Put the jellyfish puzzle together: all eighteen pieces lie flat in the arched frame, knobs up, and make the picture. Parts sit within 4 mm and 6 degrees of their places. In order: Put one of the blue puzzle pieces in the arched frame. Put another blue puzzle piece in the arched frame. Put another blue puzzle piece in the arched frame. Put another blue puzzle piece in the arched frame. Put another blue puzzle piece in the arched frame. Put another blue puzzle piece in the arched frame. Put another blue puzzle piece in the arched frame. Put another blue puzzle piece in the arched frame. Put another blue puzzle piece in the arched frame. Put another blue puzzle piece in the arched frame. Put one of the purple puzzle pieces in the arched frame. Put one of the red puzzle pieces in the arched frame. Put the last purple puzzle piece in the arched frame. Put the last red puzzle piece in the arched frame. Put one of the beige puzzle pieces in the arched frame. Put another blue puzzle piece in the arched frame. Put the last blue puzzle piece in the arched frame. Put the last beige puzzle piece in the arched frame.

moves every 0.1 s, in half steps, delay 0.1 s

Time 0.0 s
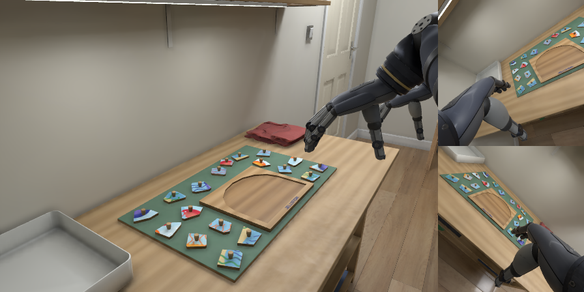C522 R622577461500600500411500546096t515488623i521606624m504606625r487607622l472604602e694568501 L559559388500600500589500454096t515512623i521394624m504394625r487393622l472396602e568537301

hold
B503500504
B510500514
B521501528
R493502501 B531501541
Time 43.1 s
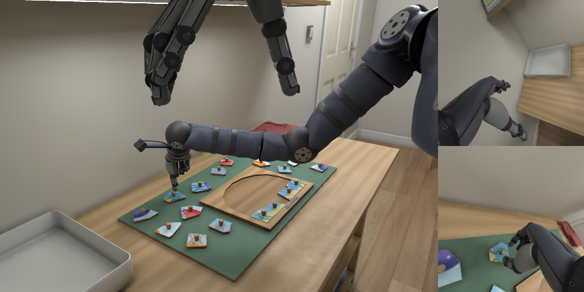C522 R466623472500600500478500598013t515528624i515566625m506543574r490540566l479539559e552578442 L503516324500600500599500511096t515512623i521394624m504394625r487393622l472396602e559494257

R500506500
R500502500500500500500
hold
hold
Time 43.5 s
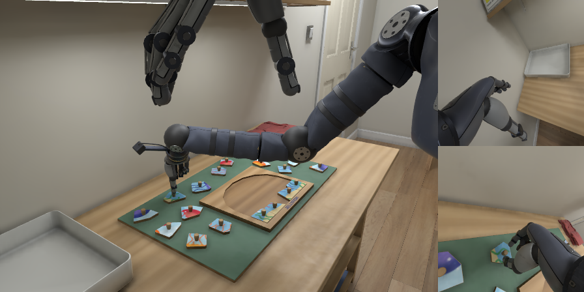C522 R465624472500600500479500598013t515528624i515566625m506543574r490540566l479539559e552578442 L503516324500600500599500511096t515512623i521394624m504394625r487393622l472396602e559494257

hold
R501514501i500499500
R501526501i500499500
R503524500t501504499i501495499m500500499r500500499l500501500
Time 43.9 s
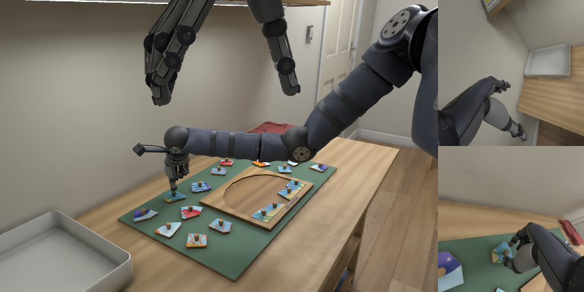C522 R465627472500600500479500598012t515528624i515566625m506543574r490540566l479539559e552578442 L503516324500600500599500511096t515512623i521394624m504394625r487393622l472396602e559494257

R500514500t500503500i500497500m500500501r500500501l500500501
R500508500t500504500i500496500
R500504500i500497501m500500501
Rt500503500i500496500
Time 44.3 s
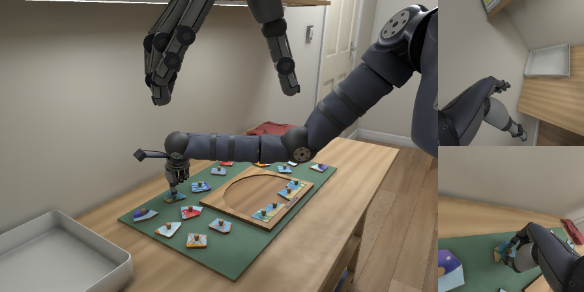C522 R465629472500600500479500598006t515531624i516562626m506543575r490540566l479539560e552578442 L503516324500600500599500511096t515512623i521394624m504394625r487393622l472396602e559494257

Rt500503500i500495500
Rt500503501i500494500
Rt500503500i500496500
R501498499i501496498m500500499r500500499l500501499
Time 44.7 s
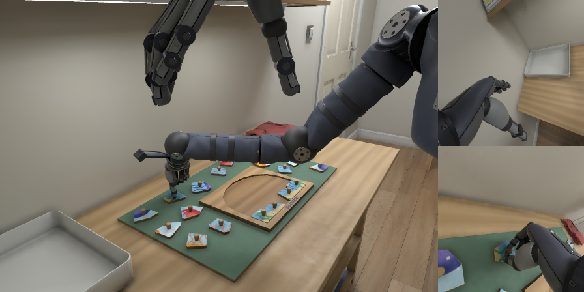C522 R465629473500600500479500598003t515533625i516558626m506543575r490540566l479539560e552578442 L503516324500600500599500511096t515512623i521394624m504394625r487393622l472396602e559494257

R501488499t500505498i501494497m500500497r500500497l501500498
R503476500i501495498l501500497
R513468501500492500500t501507498i501494499m500500497r500500497l501500497
R528464499500484500500i501495499m500500497r500500497e539522522
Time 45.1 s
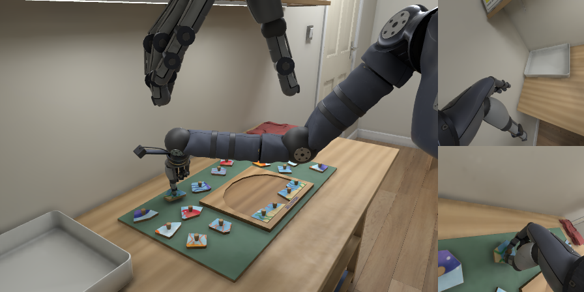C522 R467624472500600500476500597002t515534624i516558626m506544572r491540563l479539557e554579442 L503516324500600500599500511096t515512623i521394624m504394625r487393622l472396602e559494257

R552466496500470500500t501506499i501494499m500500497l500501498e571536535
R573470494500456500500m500500497r499501498e600542545
R597478491500442500500
R611484491500434500500
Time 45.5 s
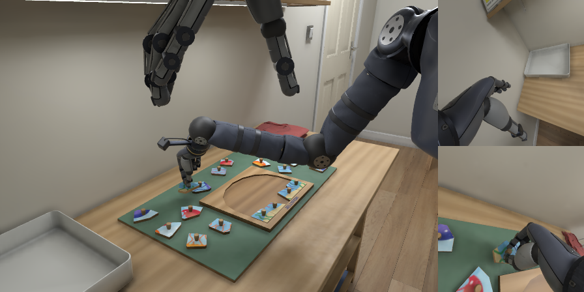C522 R482618471500600500448500585002t515534625i516557626m506544568r490541561l479540555e575588452 L503516324500600500599500511096t515512623i521394624m504394625r487393622l472396602e559494257

R619492492499430499500
R620498491499428499500t501507498i501493498
R618500489499428499500m500500499r500501499l500500499
R618500489499430499500l500501499e649436580
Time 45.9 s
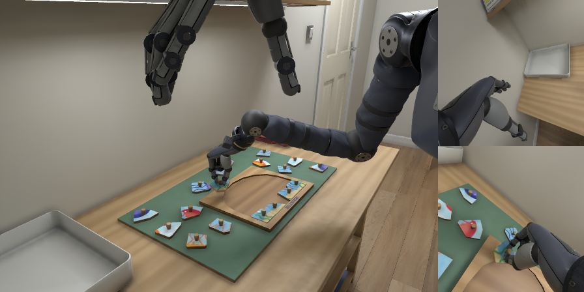C522 R508617469500600501411500546002t515534625i516557626m506544568r490541561l479540555e608585467 L503516324500600500599500511096t515512623i521394624m504394625r487393622l472396602e559495257

R617500491499430501500r500501498
R616500489499430501500
R606506491497436500500
R590514493499446499500
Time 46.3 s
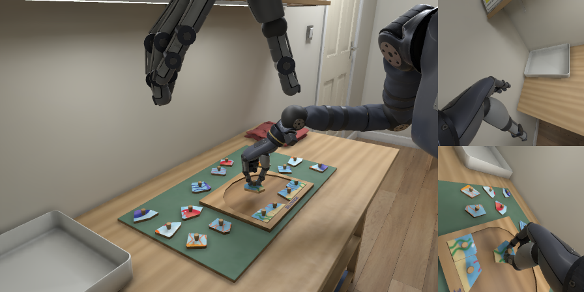C522 R533617466500600500400500497002t515534625i516557626m506544567r490542559l478541554e635564482 L503516324500600500599500511096t515512623i521394624m504394625r487393622l472396602e559494257

R568522497500460500500
R548524498500470500500t501506499
R530522500499482499500t501505499i500494498
R516518501499492499500r500500501
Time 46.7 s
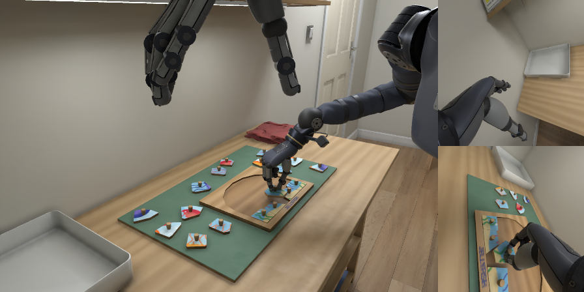C522 R544622465500600500404500473002t515534625i516557626m506544567r490542559l478541554e642551488 L503516324500600500599500511096t515512623i521394624m504394625r487393622l472396602e559494257

R507512501m500500501
R501506499500498500500t501506498i501495498l501499501
hold
R500500500
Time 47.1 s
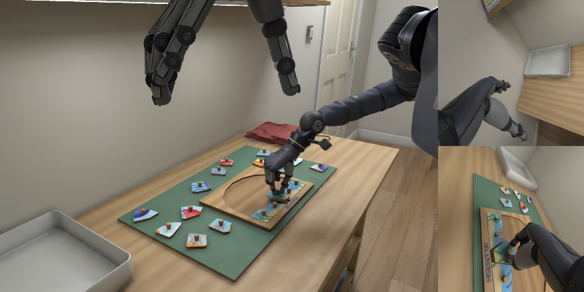C522 R545624465500600500404500471002t515534625i516557626m506544568r490542560l479540555e641550489 L503516324500600500599500511096t515512623i521394624m504394625r487393622l472396602e559494257

hold
hold
R499504499500502500500
R497506497
R500510497500502500500
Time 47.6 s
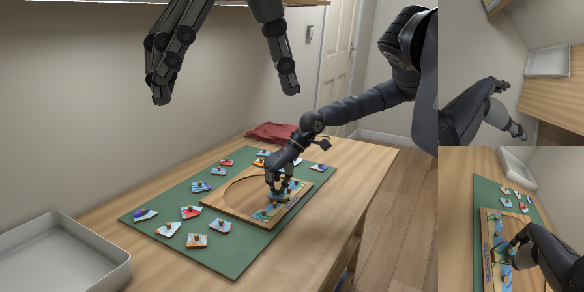C522 R545624465500600500404500472002t515534624i516558626m506544568r490542560l479540555e641551488 L503516324500600500599500511096t515512623i521394624m504394625r487393622l472396602e559494257

R501512499
R503512500
R506508500t501504499i501496499
R506506500t500501500i500499500
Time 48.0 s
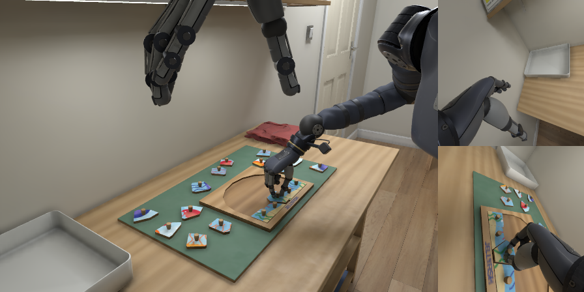C522 R545627465500600500404500473002t515534624i516558626m506544568r490542560l479540555e642552487 L503516324500600500599500511096t515512623i521394624m504394625r487393622l472396602e559494257

Rt500499500i500501500
R500502500t500498500i500502500
Rt500497500i500503500
Rt500496500i499504500
